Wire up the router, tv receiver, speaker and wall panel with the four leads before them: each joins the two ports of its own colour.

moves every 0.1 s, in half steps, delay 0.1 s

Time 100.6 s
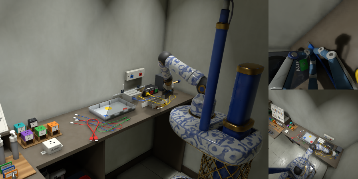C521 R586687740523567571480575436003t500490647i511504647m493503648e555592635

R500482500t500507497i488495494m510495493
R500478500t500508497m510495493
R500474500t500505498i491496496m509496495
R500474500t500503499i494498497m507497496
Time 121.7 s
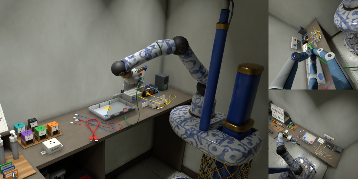C521 R513610579549542576492589456000t500494648i507504648m494504648e557556549

R510452505519514484500e505550404
R513440506518514487500e508566393
R516430511515516486500e503586396
R519422516513516487500e489604411
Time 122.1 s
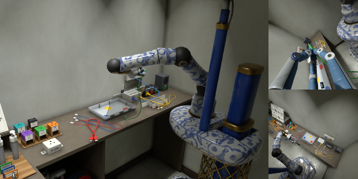C521 R516596581562528573497594467000t500494648i507504648m494504648e558570528

R522414522512514488500e477608439
R529408525512514486500e472584473
R533408532513514483500e478538499
R537414543515514482500e488500512
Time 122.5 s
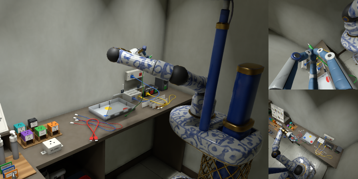C521 R523576586572516568503597474000t500494648i507504648m494504648e554585521

R541418553516512481500e497488511
R542424559515508479500
R544430565514506480500
R545436571514504485500
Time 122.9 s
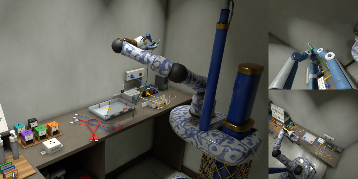C521 R532559598578500563514598483000t500494648i507504648m494504648e554581523

R545442576511502487500e500482512
R546446580505500490500
R544450581
R544454585
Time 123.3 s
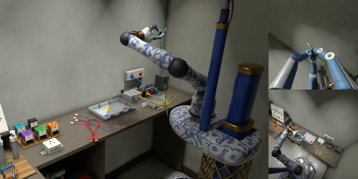C521 R543546614578492562520597487000t500494648i507504648m494504648e555574527

R542458586497498502500
R543460588494496506500e504458542
R544462593492494507500e505458544
R542468594492492507500
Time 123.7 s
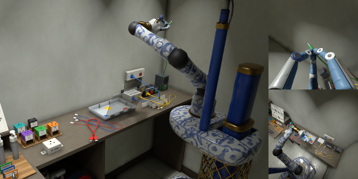C521 R552537634577498563516597483000t500494648i507504648m494504648e555565537

R542474594491490508500
R542478594489486509500
R540484597489484509500
R538492598489482509500
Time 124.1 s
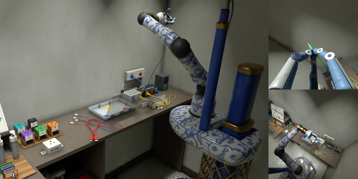C521 R561532654572508569512596476000t500494648i507504648m494504648e560554548

R538500598489478509500
R538510598491474508500
R536518600490472506500e544464534
R532526597491468505500
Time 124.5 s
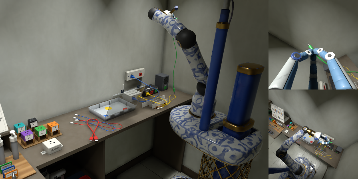C521 R570534676558519579511595470000t500494648i507504648m494504648e569545557

R530532594493466504500
R531540591495462503500
R527548589497460502500
R524550579498462501500
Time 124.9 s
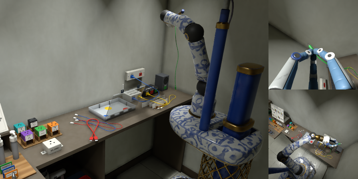C521 R576543697535524590517594469000t500494648i507504648m494504648e580538564

R517544564498466501500
R512538551500472500500
R509532539500478500500
R504522526501484502500
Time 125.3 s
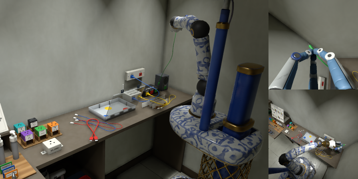C521 R579552709516525596523593472000t500494648i507504648m494504648e587535570

R502510511501492502500
hold
hold
hold
